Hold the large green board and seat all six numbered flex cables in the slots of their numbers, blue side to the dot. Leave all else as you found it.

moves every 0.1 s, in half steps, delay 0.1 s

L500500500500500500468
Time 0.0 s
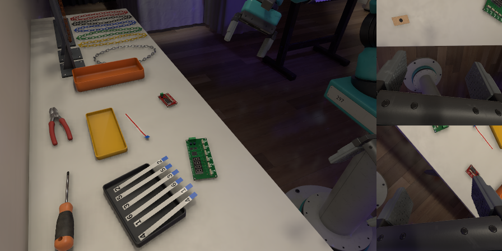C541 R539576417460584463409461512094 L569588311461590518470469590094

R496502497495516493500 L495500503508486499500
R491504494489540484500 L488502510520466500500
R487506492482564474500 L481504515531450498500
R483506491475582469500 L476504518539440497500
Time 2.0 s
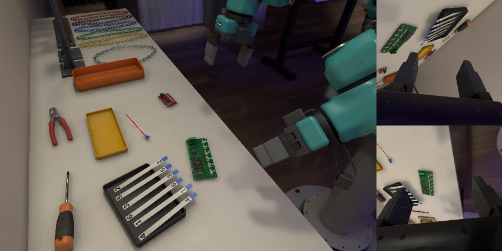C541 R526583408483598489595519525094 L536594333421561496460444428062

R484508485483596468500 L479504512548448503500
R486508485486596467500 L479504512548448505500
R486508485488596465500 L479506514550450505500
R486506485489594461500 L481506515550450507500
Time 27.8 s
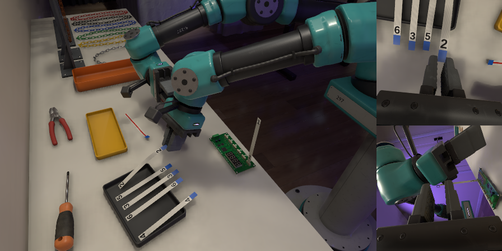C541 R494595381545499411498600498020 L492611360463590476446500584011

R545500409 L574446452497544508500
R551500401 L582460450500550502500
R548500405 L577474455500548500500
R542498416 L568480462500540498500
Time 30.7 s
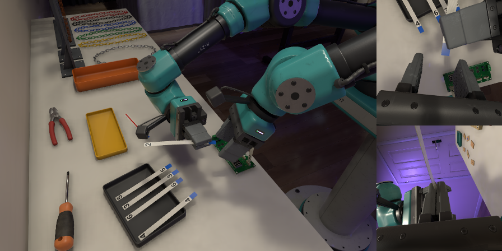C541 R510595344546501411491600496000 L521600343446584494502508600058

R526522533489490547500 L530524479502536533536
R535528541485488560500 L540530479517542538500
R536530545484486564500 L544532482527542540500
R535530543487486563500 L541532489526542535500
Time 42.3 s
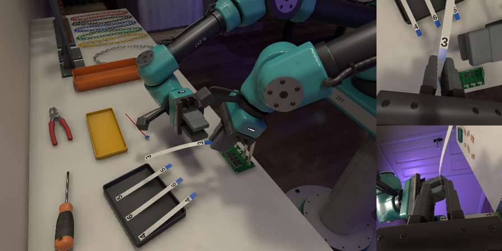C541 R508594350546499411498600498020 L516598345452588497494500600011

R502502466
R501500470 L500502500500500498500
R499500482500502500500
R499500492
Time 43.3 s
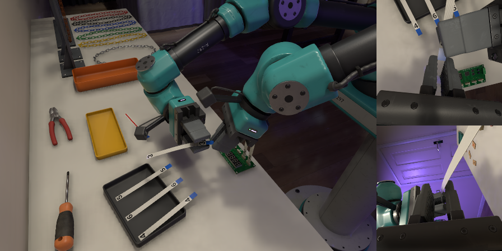C541 R508594342545499411498600498020 L517598344453588498495500600011

hold
hold
R500500502500500500480
hold
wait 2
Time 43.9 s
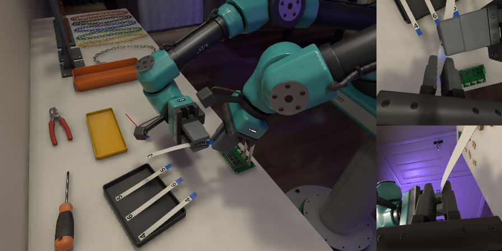C541 R508594343545499411498600498010 L517598344453588498495500600011

hold
hold
hold
hold
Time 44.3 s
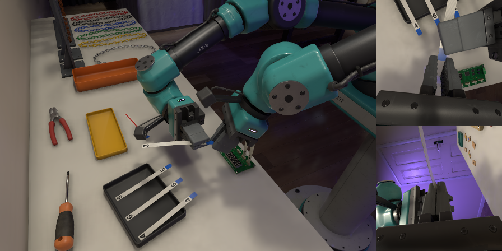C541 R508594343545499411498600498000 L517598344453588498495500600011

L502500500500500500540
L504500501500500500540
L510500502500500500540
R500502500500500502500 L516502499498502502540
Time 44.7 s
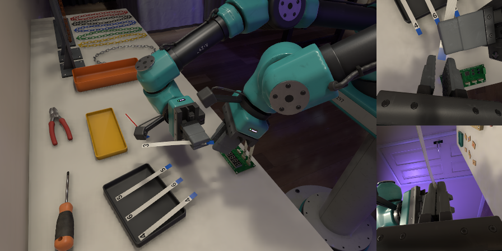C541 R508594343545499411498600498000 L517598344453588498495500600020

R504506509498498510500 L520508491488510510540
R511510518494496519500 L519512485478520520540
R517514530492494531500 L524518482483528527540
R525524543489490547500 L532526479504536533539
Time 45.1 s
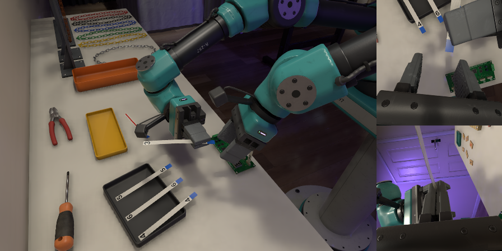C541 R509595345546501411490599496000 L521600343446584494503508600056

R531528552485488560500 L540532479520542536500
R534532557484486564500 L544532482527544540500
R533528555487486563500 L543530490526544535500
R529526544488488555500 L532528502516542523500
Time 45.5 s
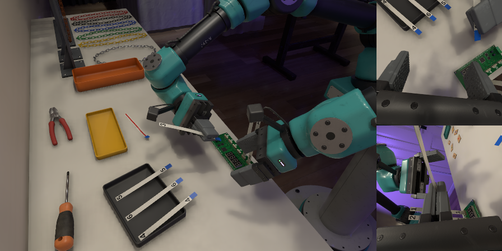C541 R515601355551512415452587484000 L529606339427565521530503595092

R526522537489490547500 L522528512506544511500
R526524533489490547500 L517528517501548506500
R531524530488490553500 L516528525500552500500
R538528525486488554500 L513528529497556495500
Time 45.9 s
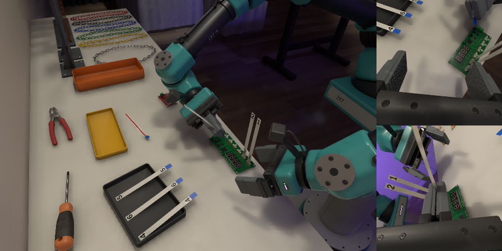C541 R522607365549525417423557471000 L535612341434554553564501577094

R541526522486488556500 L511526530491556492500
R540526515488488555500 L509524530489550492500
R534520512489490547500 L506526536491534492500
R527516509491492537500 L502528535495516495500
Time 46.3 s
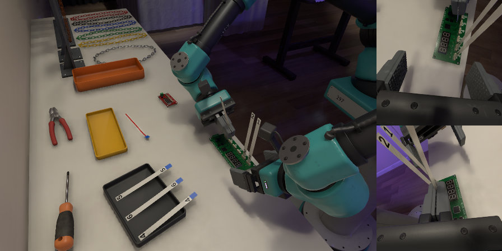C541 R530612369544535417410522462000 L538617347459559570587501550094

R519512508495494528500 L502524533
R513508504497496518500 L500518522
L500510512500500500500
hold
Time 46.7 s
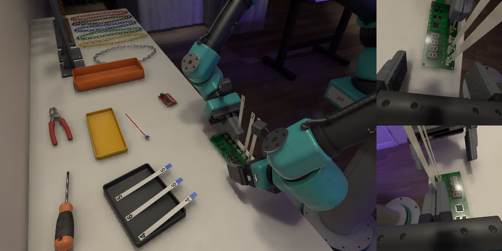C541 R534615370540540417410501457000 L538622354466561571590500544094

R500500500500500500500
hold
hold
R504508489 L494512511500500500460
R510516479 L490522523500502500460
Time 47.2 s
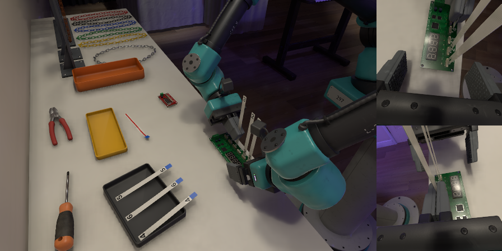C541 R534616370539540417410500457000 L538623354466561571590500543094

R510520481 L493518517500502500460
R503514492 L497506504500500500460
R501508496 L498500500500500500465
hold
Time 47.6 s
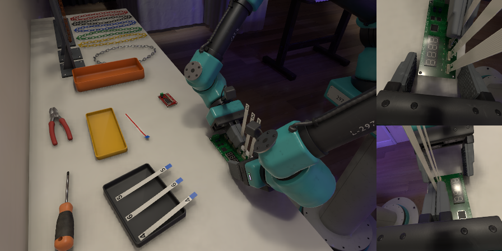C541 R536619367540540417410500457000 L537626357467562571591500542060

L500500500
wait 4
R500502502
R500506502
R500508500
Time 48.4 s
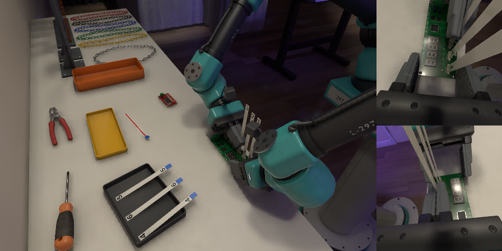C541 R536619367539540417410500457000 L537626357467562572591500542059

R500506500
hold
hold
R500500500
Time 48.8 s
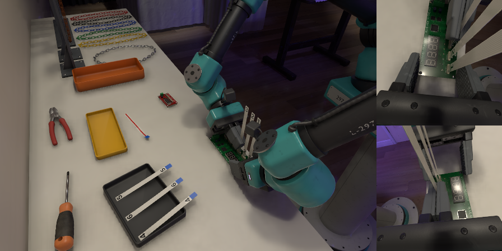C541 R536620367540540417410500457000 L537626357467561572591500542059

hold
R500504500
R500508500
R500508500
R500510500
R500508500
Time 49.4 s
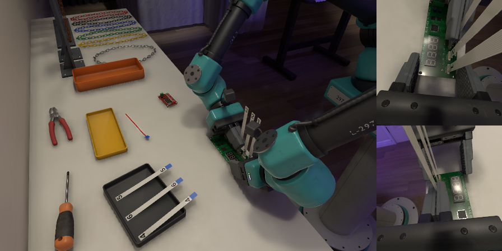C541 R536621367540540417410500457000 L537626357467561572591500542059

R500504500
R500502500
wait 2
R500502500500500500510 L500500500500500500510
R500502500500500500508
